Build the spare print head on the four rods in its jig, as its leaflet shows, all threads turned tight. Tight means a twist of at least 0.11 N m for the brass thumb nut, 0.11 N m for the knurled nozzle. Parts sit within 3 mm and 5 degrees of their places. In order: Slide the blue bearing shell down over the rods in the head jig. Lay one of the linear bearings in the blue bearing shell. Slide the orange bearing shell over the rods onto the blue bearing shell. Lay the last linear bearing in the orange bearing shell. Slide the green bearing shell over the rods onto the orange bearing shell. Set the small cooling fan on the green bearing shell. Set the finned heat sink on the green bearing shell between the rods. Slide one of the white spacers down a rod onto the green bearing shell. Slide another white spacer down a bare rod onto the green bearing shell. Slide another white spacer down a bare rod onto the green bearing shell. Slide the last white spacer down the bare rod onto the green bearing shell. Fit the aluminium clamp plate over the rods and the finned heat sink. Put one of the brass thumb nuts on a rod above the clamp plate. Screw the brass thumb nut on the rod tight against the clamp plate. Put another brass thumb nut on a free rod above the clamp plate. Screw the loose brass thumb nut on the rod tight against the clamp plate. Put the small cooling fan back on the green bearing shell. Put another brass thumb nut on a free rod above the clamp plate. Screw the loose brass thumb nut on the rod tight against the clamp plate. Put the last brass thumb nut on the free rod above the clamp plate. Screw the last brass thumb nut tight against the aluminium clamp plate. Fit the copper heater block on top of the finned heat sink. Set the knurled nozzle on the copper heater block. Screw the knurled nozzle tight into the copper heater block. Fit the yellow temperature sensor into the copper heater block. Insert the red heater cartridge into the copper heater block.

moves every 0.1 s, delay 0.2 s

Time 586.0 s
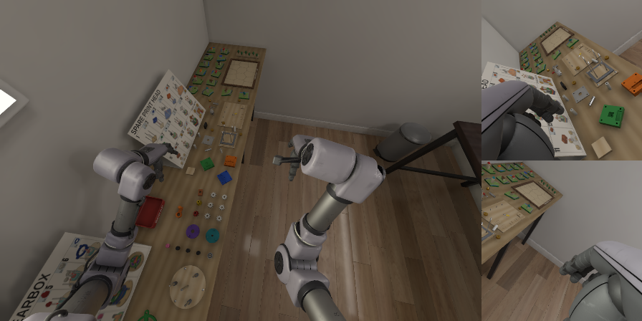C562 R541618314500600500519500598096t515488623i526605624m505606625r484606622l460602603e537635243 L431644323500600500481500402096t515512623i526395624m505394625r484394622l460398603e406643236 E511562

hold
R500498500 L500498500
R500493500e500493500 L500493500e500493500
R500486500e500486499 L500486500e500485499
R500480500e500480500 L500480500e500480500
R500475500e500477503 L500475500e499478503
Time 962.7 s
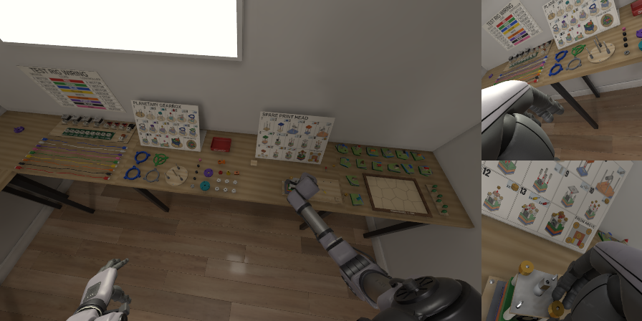C558 R579713343500600499543501590020t515530624i522565625m505564625r488541558l473539553e591650243 L405671241500600500547500412096t515512623i526395624m505394625r484394622l460398603e449648149 E472558

Rr500500504l500500503
hold
Rt500502501i500496500m500497501
Rt500503501i500495500m500496501
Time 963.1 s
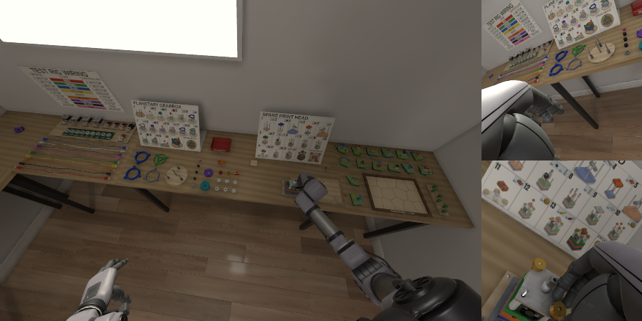C558 R579713343499600500524500597021t515529624i522565625m505565625r489540565l473538558e596648242 L405671241500600500547500412096t515512623i526395624m505394625r484394622l460398603e449648149 E472558

Rt500504500i499494500m500495500
Rt500506500m500494500
Rt500505500i500500499m500499500
Rt500502499i500497499m500498499
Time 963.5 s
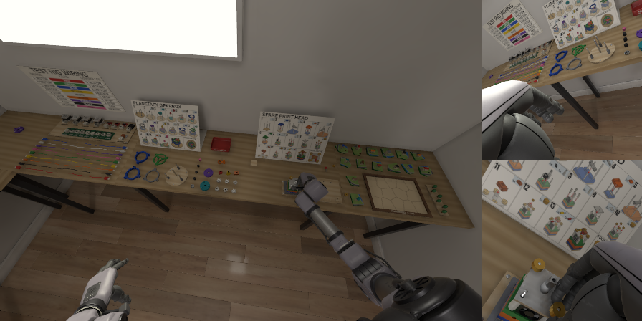C558 R579713343499600500524500597015t515532625i522561626m505561626r489540566l473538559e596648242 L405671241500600500547500412096t515512623i526395624m505394625r484394622l460398603e449648149 E472558

Rt501507497i499494498m500495497r500500499l500500499
Rt501511496i499491498m500492496r500500497l500500497
R500500500500513500500t501513496
R500500500500537500500r500500497l500500498
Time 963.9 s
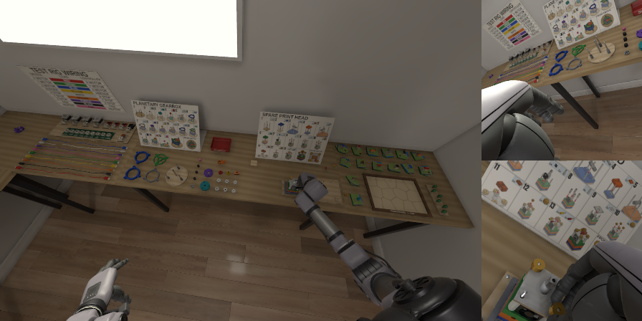C558 R580713343499600500524500597012t515533625i522561625m505560626r489540566l473538559e596648242 L405671241500600500547500412096t515512623i526395624m505394625r484394622l460398603e449648149 E472558

R499500500500554500500i499492497r500500497l500500498
R499499501500559499500t502512496l500500498
R500499501499559499500r500500497l500500498
R500499500499561499500
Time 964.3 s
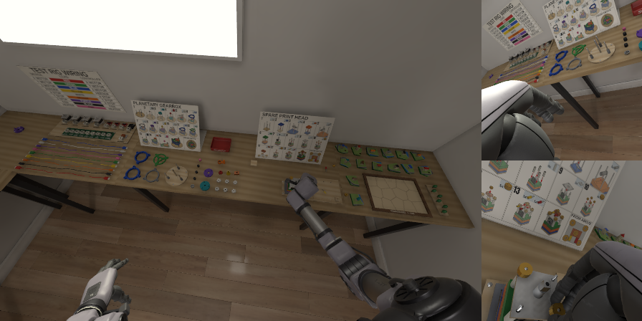C558 R579713343498600500565501576010t514534624i522559626m505559625r489540561l473538556e585651246 L405671241500600500547500412096t515512623i526395624m505394625r484394622l460398603e449648149 E472558

R500499500499562499500r500501497l500501498
R501500501499561499500
R501500502499547499500
R501500500499524499500t503513496r500501499l500501498
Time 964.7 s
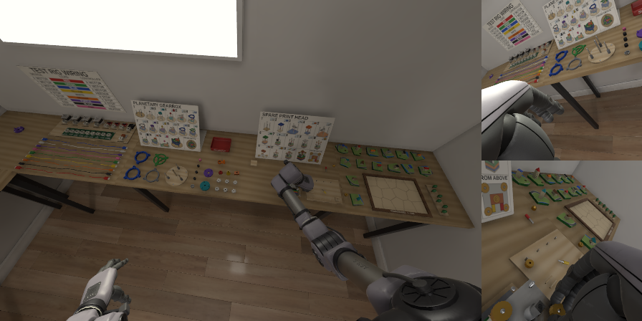C558 R580713344499600501600501498010t514534624i521559625m505559625r488541558l473538553e568648264 L405671241500600500547500412096t515512623i526395624m505394625r484394622l460398603e449648149 E472558

hold
R500500499t502509498i500496499m500497499r500501499l500501499
Rr500501499
R500500500500497500500t501505498i500498499m500498499
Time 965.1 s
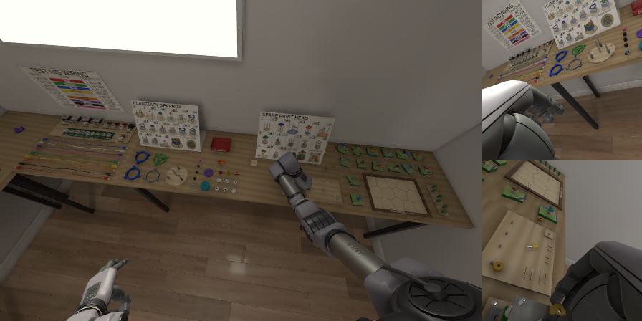C558 R580713344500600501590500456010t515534624i521559625m505559625r488542556l472540551e563642276 L405671241500600500547500412096t515512623i526395624m505394625r484394622l460398603e449648149 E472558

R500500499500492500500t500500499i500499500m500499500r500499501
R500500499500478500500i500500499m500500499r500499501
R500499499500460501500t500499500m500501500
R499498498500448500500i500501500
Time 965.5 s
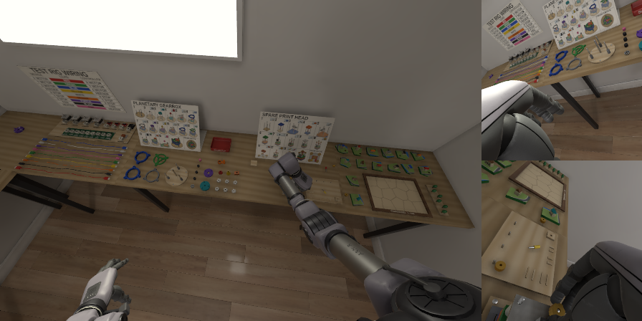C558 R580713344500600500592500461012t515532624i522560625m505559625r488543556l472540551e563643275 L405671241500600500547500412096t515512623i526395624m505394625r484394622l460398603e449648149 E472558

R499498499500444500500t500499500m500502500
R499500499500444500500t500497500i500503500m500504500
R500500499501443501500
R500501499501442501500t500498500
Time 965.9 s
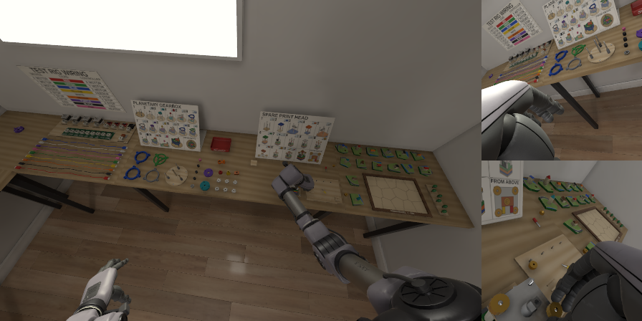C558 R579713344500600499596500529015t515531624i522562626m505560625r488542557l472540551e573650257 L405671241500600500547500412096t515512623i526395624m505394625r484394622l460398603e449648149 E472558

R501501500501443501500
R500501500501456501500
R501500500501478501500m500501500r500499504l500498503
R499500501500494501500r500499505l500499504
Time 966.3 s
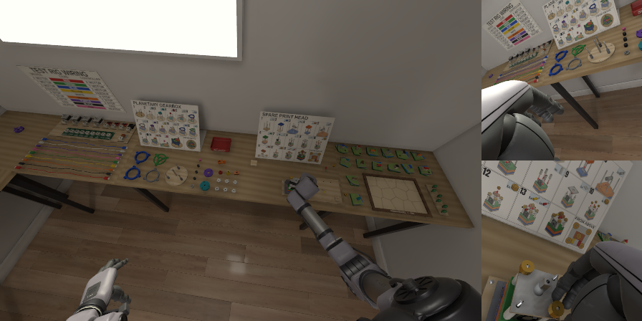C558 R580713343500600499543500590020t515529624i522564625m505564625r488542557l472540551e591650243 L405671241500600500547500412096t515512623i526395624m505394625r484394622l460398603e449648149 E472558

Rr500499504l500499504
Ri500501500r500499503l500499504
Rr500499503l500499503
Rt500502500i500497500m500497500r500500504l500499504
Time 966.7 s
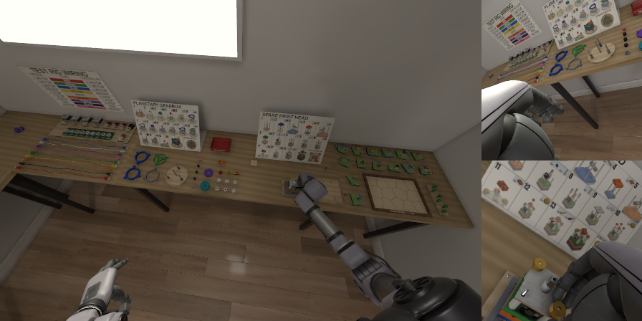C558 R579713343500600500524500597021t515529624i522564625m505564625r489541561l473539555e596648242 L405671241500600500547500412096t515512623i526395624m505394625r484394622l460398603e449648149 E472558

Rt500504500i500495500m500495500r500500503
hold
Rt500503500i500499500m500495500
R500501499t500503501i500501500m500500499
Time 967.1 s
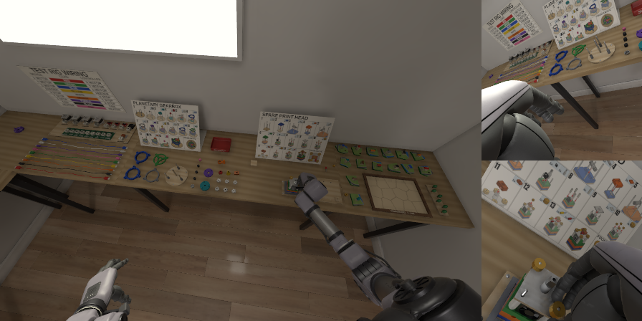C558 R580713343500600500524500597017t515530624i522563625m505562625r489540565l473537559e596648242 L405671241500600500547500412096t515512623i526395624m505394625r484394622l460398603e449648149 E472558

Rm500501500
Rt500502499i500497499m500497499l500500499
Rt501506497i499494498m500494498r500500498l500500498
Rt501507497i499493498m500493498r500500497l500500497
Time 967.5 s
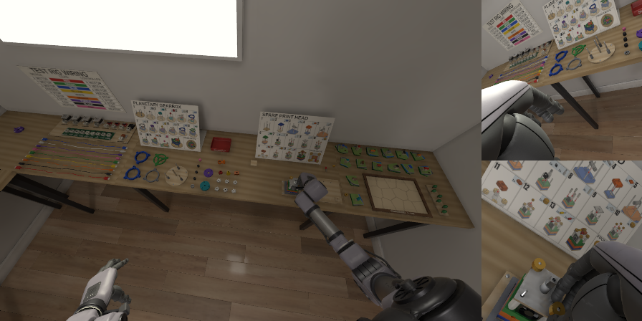C558 R580713343500600500524500597013t515534625i522563626m505561625r489540566l473537560e596648242 L405671241500600500547500412096t515512623i526395624m505394625r484394622l460398603e449648149 E472558

Ri500495499m500495498r500500497
R500500500500513500500r500500497l500500497
R500499500500537500500r500500497
R499499501500554500500t501508498r500500497l500500498
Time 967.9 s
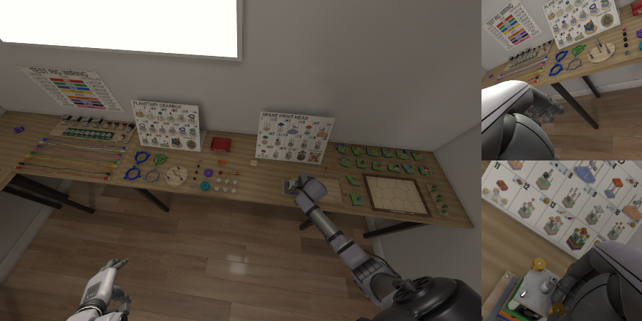C558 R580713343500600500524500597011t515534624i522560625m505559625r489540563l473537557e596648242 L405671241500600500547500412096t515512623i526395624m505394625r484394622l460398603e449648149 E472558

R499499501500560500500t501509497i500495498r500501497l500501498
R499499501500560499500t501511497i500494498m500495498r500501497l500501498
R500499500500561499500l500501498
R500499501499561499500r500501498l500501498
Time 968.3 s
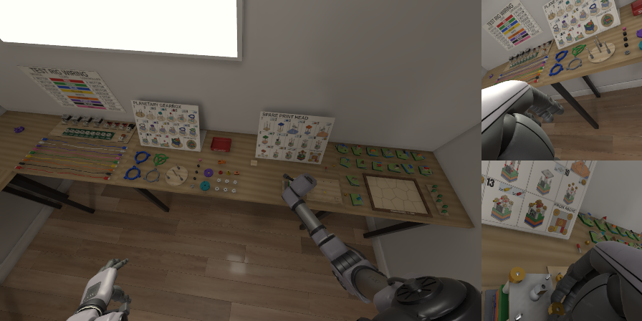C558 R580713343498600500579501561010t515534624i522561625m505558625r489540559l473538554e581651249 L405671241500600500547500412096t515512623i526395624m505394625r484394622l460398603e449648149 E472558

R501500502499561499500t502511496
R501500501499548499500r500501499l500501499
R501499500499523499500
R501500499499507500500
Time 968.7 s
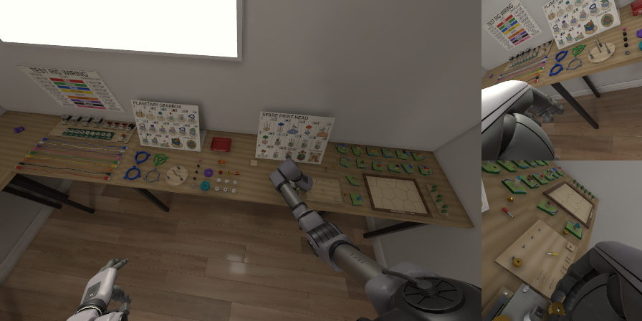C558 R580714344499600501597501476009t514535624i522560625m505558625r488542556l473539552e565646270 L405671241500600500547500412096t515512623i526395624m505394625r484394622l460398603e449648149 E472558

hold
Rt503508498m500496499r500501500l500501499
R500500500500497500500t501504499i500497499m500498499
R500499500500491500500t499500500i500500501m500500499r500499500l500499500
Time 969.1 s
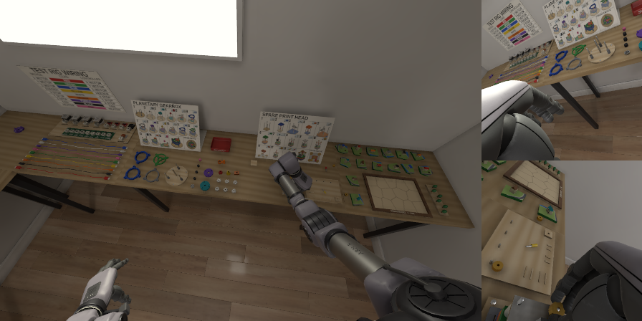C558 R580714344500600501590500456009t514535623i522560625m505558625r488542556l472540551e563642277 L405671241500600500547500412096t515512623i526395624m505394625r484394622l460398603e449648149 E472558

R500499500500477500500t499500500i500501500m500501500r500499500l500499501
R500499500500460500500m500501500
R499499498500448500500t500499499i500501499m500501500
R499499498500444500500m500501500
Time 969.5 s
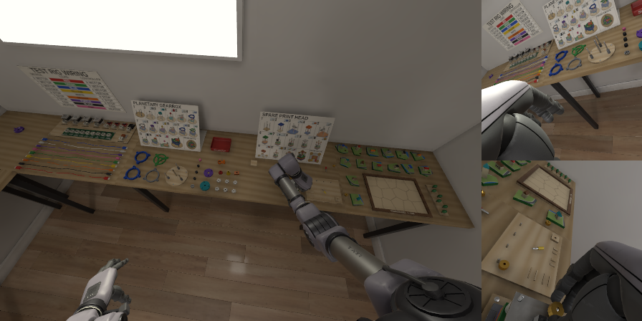C558 R580713344500600500596500471012t514533624i522562626m505559625r488542556l472539551e565645272 L405671241500600500547500412096t515512623i526395624m505394625r484394622l460398603e449648149 E472558

R499499499500443500500t500497500i500502500m500503500
R500499499501444501500t500498500i500502500
R500500499501442501500
R501502499501442501500
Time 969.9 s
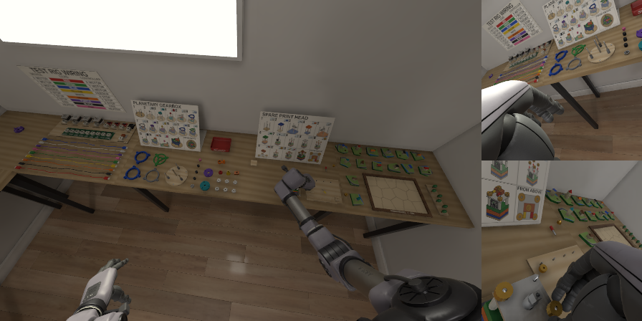C558 R580713343500600499588500547015t514532623i522564625m505561625r488542556l472539551e576651253 L405671241500600500547500412096t515512623i526395624m505394625r484394622l460398603e449648149 E472558

R500502500501456501500i500499500
R500501500501478501500
R499500500500493501500
R500500500m500501500r500500501l500500501
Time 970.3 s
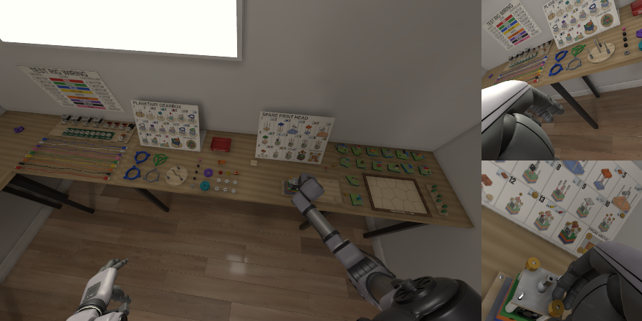C558 R580713343500600500530500595018t514531623i522565625m505562625r488542556l472539551e594648242 L405672241500600500547500412096t515512623i526395624m505394625r484394622l460398603e449648149 E472558

hold
Rt501500501i500497500r500498510l501498508
Rt501502501i500495500
Ri500501500m500501501
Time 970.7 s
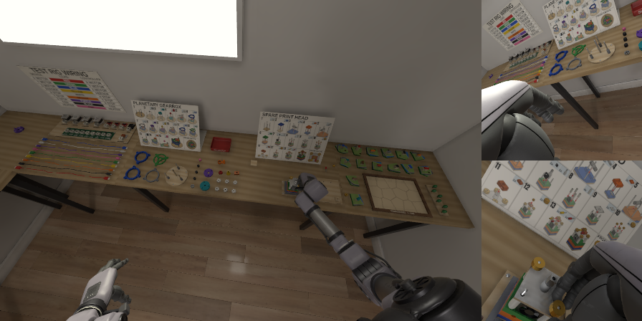C558 R580713343500600500524500597018t514531623i522565625m505563625r488542557l472539552e596648242 L405671241500600500547500412096t515512623i526395624m505394625r484394622l460398603e449648149 E472558

Rt500503501i500502500
Rt500504500
Rt500505500
Rt500505500
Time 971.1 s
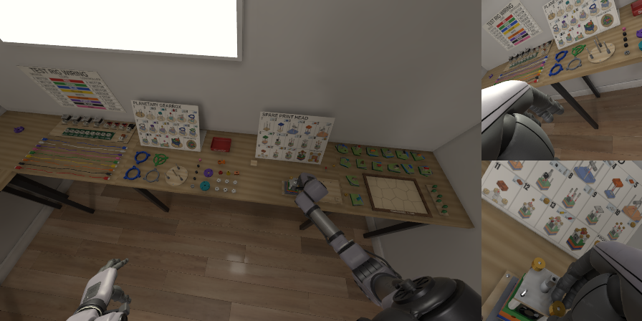C558 R580713343499600500524500597016t515533624i522564625m505564626r489540566l473537560e596648242 L405671241500600500547500412096t515512623i526395624m505394625r484394622l460398603e449648149 E472558

Rt501504499i500497500m500497499r500500499
Rt501508497i500494499m500495498r500500497l500500498
Rt501506497i500495498
R500500501500513500500t501507497r500500497l500500497
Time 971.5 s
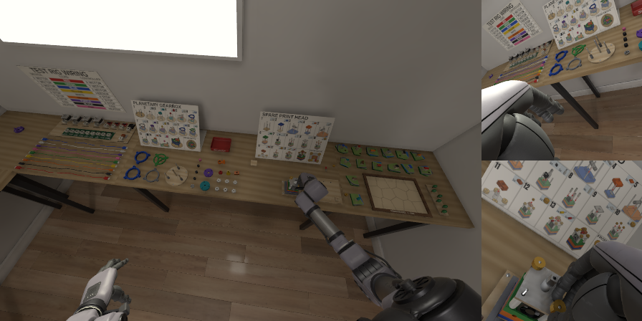C558 R580713343499600500524500597013t515536625i522565626m505564626r489540566l473537560e596648242 L405671241500600500547500412096t515512623i526395624m505394625r484394622l460398603e449648149 E472558

R499499501500537500500r500500497
R498499501500555500500t501509497i500496499m500496499r500500497l500500498
R499499502500561499500t501510497i500495499r500500497l500500498
R500498502500561499500t501511497i500494499m500495498r500501497l500500498
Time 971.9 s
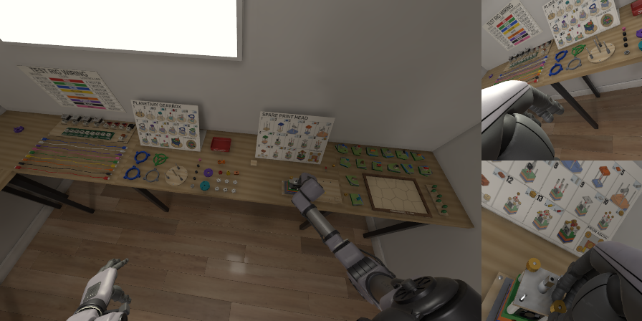C558 R580714343499600500546501589011t515537624i522563625m505562625r489540562l473537556e590650243 L405672241500600500547500412096t515512623i526395624m505394625r484394622l460398603e449648149 E472558

R500498501500560499500r500501497l500501498
R501499500499561499500t502512496m500494497l500501498
R502500501499560499500m500494498r500501498l500501498
R502500501499548499500
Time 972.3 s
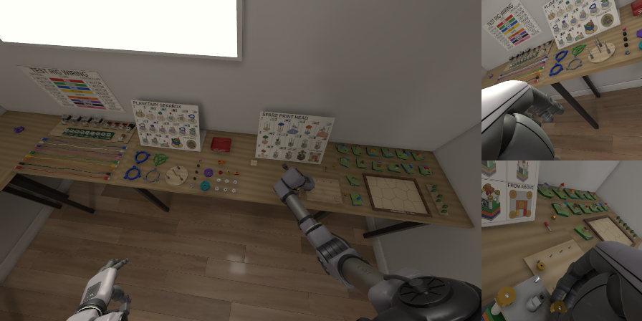C558 R579713344499600501598501519010t514537624i522563625m505562625r488541558l473538554e571650259 L405671241500600500547500412096t515512623i526395624m505394625r484394622l460398603e449648149 E472558

R501499500499524499500
Rr500501499l500501499
R501500499
hold
